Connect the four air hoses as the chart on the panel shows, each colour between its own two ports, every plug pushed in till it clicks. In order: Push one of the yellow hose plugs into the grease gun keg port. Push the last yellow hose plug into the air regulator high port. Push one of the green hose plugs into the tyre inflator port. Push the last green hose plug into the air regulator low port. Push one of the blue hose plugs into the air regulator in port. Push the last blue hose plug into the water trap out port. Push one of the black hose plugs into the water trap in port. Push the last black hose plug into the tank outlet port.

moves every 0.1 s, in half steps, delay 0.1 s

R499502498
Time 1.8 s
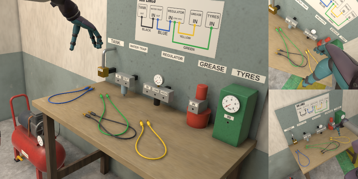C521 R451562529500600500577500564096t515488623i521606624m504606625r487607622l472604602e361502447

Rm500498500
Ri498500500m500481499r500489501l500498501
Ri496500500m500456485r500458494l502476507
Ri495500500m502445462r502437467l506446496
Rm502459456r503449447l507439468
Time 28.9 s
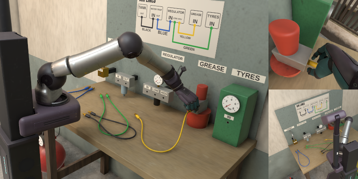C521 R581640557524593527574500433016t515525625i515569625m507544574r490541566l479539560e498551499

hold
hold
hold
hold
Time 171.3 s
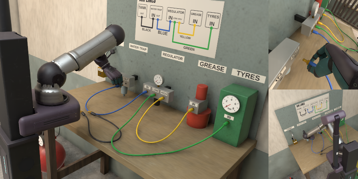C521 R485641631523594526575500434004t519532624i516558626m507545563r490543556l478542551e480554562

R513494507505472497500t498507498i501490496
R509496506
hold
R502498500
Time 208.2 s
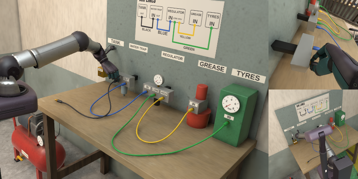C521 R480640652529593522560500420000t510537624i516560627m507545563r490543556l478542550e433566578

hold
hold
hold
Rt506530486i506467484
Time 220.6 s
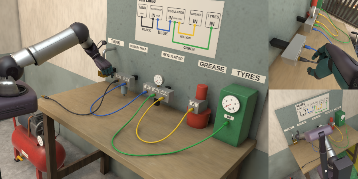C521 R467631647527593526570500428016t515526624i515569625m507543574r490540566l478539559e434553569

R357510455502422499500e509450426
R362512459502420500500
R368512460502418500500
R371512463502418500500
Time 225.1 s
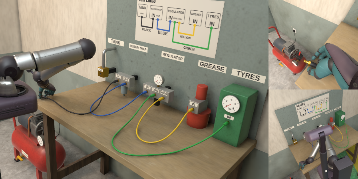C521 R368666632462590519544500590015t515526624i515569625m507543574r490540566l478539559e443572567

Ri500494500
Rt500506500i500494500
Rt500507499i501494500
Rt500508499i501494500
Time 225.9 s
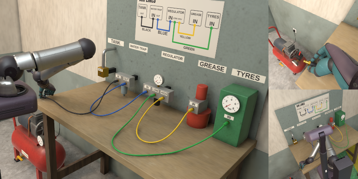C521 R368666632462590519544500590005t516531625i516559626m507543574r490540566l478539559e443572567

Ri504479490m500500497r500500497
R498496501t501524491i503478490m500500497r500500497l501501498
R500484502m500500497r500500497l501501498
R503468503500506498500t502520493i502481492m500500497r500500497l500501498e503468478
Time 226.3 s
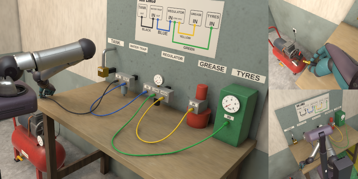C521 R368666632462590519544500590003t516533624i518558625m507543570r490540562l479539556e443572567

R511452507500516498500t502513496i500488495m500500497r500500497l500500498e502454478
R528442513499528498500t503511497i499490496m500500497l500500498e498448475
R546440522499540498500m500500497r500501497l500501498e494444476
R561446530499552498500t503511497m500500497l500501498
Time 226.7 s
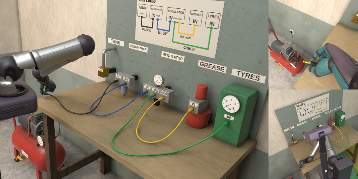C521 R371658634464591522553500585003t515533624i516559625m507543566r490540559l479540553e441564565

R570458534499564498500m500501498
R573468537499572498500t502512496i502488496r499501499l500501499
R575476540497576497500t502514495i502486495m500501499e484490521
R578478541497578497500t502517495i503484494r499502499e486498523
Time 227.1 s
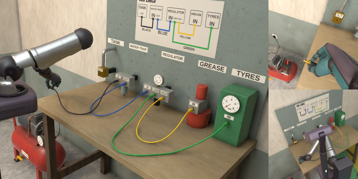C521 R381652639473591531575500566004t516533624i516559625m507544564r490541557l478541551e439560566

R580480541497578497500t502519494i503482493e485504527
R580482541496578499500t502521493i504480492e485508527
R578484541496580499500t502522491i503477490e484512531
R578482542496580499500t502522492e481516534
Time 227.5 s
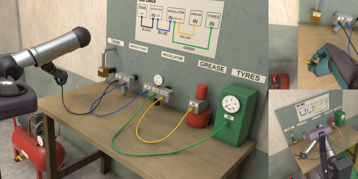C521 R395648645488592538596500529003t516534624i518559625m507545563r490543556l478542551e436560571

R580482543494580499500t503522492e480520536
R581482545494578499500t506521492i498476489e480522536
R585482546496578501500t507515495i496483493e480526536
R589480549496578499500t507509497i496489496e480534538
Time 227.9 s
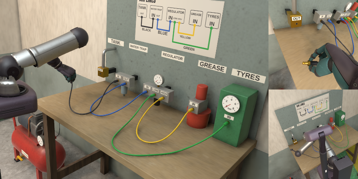C521 R411645654507593536598500480003t514534624i518558625m507545563r490543556l478542551e431563579

R594480553496576501500i501490496e475534541
R592482552496570501500i501490497e473538543
R584486550498558500500t501511497
R573490547500540500500t500512497i502489496
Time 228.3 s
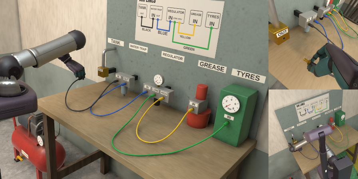C521 R425642661519594530585500447004t519533624i516559625m507545563r490543556l478542551e427567585

R563496545t500514496i502486495
R555500543500510500500t501516495i503483494
R545504542t501510497i502489496
R533504533500502498500t500510497
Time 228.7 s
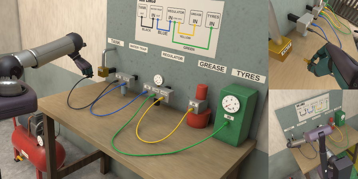C521 R436641668523594526574500433004t518533624i516559626m507545563r490543556l478542551e423571590

R517504521t500511497i502488496
Rt500510497i502489496
R501502504
hold
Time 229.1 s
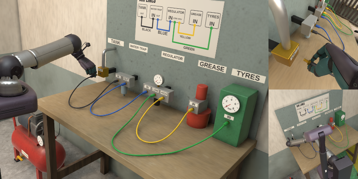C521 R440641672524594525573500432004t517533624i516559625m507545563r490543556l478542551e421573592

hold
hold
R502498507495496505500
R507498512489490510500
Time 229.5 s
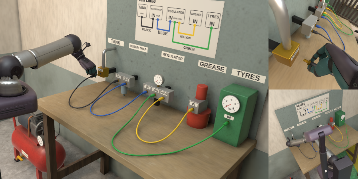C521 R441641673524594526573500432004t517533624i516559625m507545563r490543556l478542551e420573592

R510498517487488511500
R513498516487488511500
R508498510490490508500
R503500505495494505500
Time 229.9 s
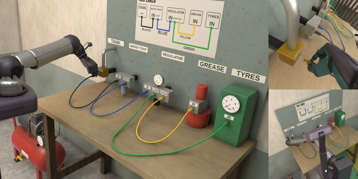C521 R443641675517597520577500437004t517533624i516559625m507545563r490543556l478542551e418574594

R498500501
hold
hold
R502500507
R508500510
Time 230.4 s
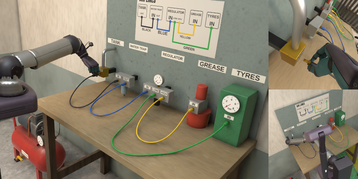C521 R443641675515597519579500438004t517533624i516559625m507545563r490543556l478542551e418575594

R509502513
R509502513
R509502513
R507500512
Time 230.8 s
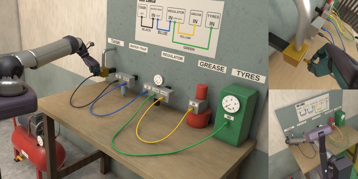C521 R445641677515597519579500438004t517533624i516559625m507545563r490543556l478542551e417576596

R508500510
R508500510
hold
hold
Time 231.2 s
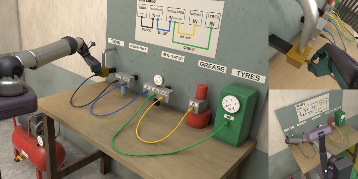C521 R446641679515597519579500438004t517533624i516559625m507545563r490543556l478542551e415577597

Rt501512496i502486495
Rt501514496i502484494
R498502501t502516495i503482493
Rt503519494i504480492
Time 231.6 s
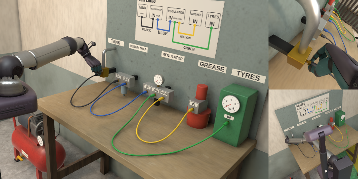C521 R447641679515597519578500438004t516533624i516559625m507545563r490543556l478542551e414577598

R498502501t503524491i505474489
R500502506t504528488i506470485
R501502513i505469484
R502502515t504528488
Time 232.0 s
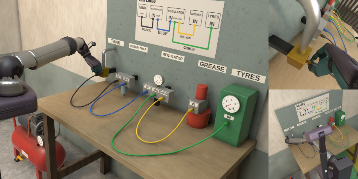C521 R447641680515597519578500438003t515534624i516559625m507545563r490543556l478542551e414578598

R504502516
R504502516
R506502518
R506502518
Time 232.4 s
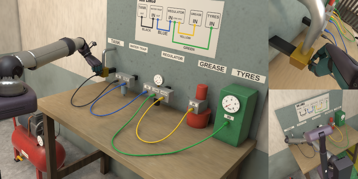C521 R448641681515597518578500438002t515535624i516559626m507545563r490543556l478542551e411580600

R506504518t503529487i506469485
R504504517
R506504518
R506504518
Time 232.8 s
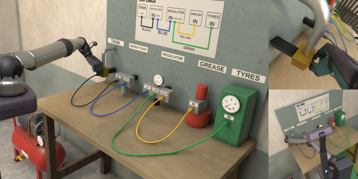C521 R448641682515597518578500437001t515536623i515561626m507545563r490543556l478542551e408581602

R506504518
hold
hold
hold
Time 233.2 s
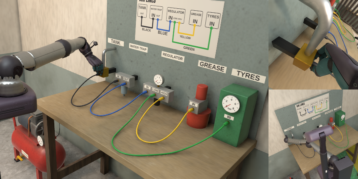C521 R449640683515597518578500437002t511537623i515563626m507545563r490543556l478542551e406583603

hold
R500504506
R500502502
R497502497
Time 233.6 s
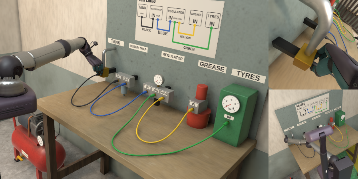C521 R449640683515597518578500437002t511537623i515563626m507545563r490543556l478542551e406583603

R495502495
R495502495
R495500495
hold
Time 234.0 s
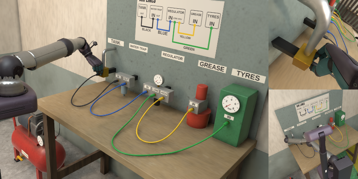C521 R449640683515597518578500438002t512537623i515562626m507545563r490543556l478542551e409581601

hold
hold
hold
R497502497t502514495i503482494
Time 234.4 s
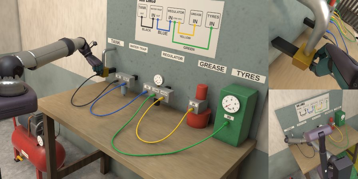C521 R449640683515597519578500438002t513536623i516562626m507545563r490543556l478542551e410580600

Rt499500500i499500500
Rt500498500i500502500
Rt500497500i499504500
Rt501491500i500508499m500500502r500499502l500499501
